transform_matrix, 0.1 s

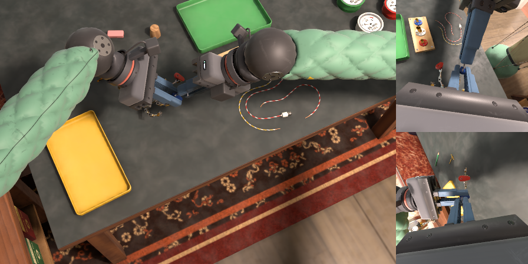R 775 144 143, 29 64 -71, -12 -71 -69, 7. L 785 167 112, -29 -64 -71, -91 41 0, 12. Camera 337 275 964, 38 -14 -91, -33 -94 0
right matrix: 0.951 -0.119 0.286 0.775 -0.283 -0.710 0.645 0.144 0.126 -0.694 -0.709 0.143; gripper: 0.007
left matrix: -0.286 -0.914 -0.287 0.785 -0.648 0.406 -0.645 0.167 0.706 0.002 -0.708 0.112; gripper: 0.012

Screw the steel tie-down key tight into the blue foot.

right matrix: 0.949 -0.133 0.285 0.776 -0.292 -0.707 0.644 0.145 0.116 -0.694 -0.710 0.143; gripper: 0.035
left matrix: -0.287 -0.914 -0.287 0.785 -0.647 0.406 -0.646 0.167 0.707 0.000 -0.707 0.112; gripper: 0.000
